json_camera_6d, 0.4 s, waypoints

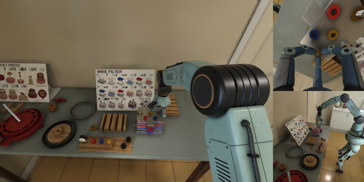R 140 130 759, 0 77 63, -17 -62 76, 18, tips 0 -17 132, 14 8 132, -15 8 132. Base. Head 1 40. Camera 1567, 0 -77 -64
{"arm": {"position": [0.140, 0.130, 0.759], "rotation": [-0.985, 0.113, -0.131, -0.173, -0.622, 0.763], "gripper": 0.018, "thumb": [0.000, -0.017, 0.132], "index": [0.014, 0.008, 0.132], "middle": [-0.015, 0.008, 0.132]}, "base": [0.000, 0.000, 0.000], "head": [0.025, 0.691]}

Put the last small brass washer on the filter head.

{"arm": {"position": [0.140, 0.138, 0.765], "rotation": [-0.985, 0.116, -0.127, -0.172, -0.623, 0.763], "gripper": 0.003, "thumb": [0.000, -0.009, 0.126], "index": [0.003, 0.002, 0.123], "middle": [-0.002, 0.001, 0.123]}, "base": [0.000, 0.000, 0.000], "head": [0.024, 0.691]}
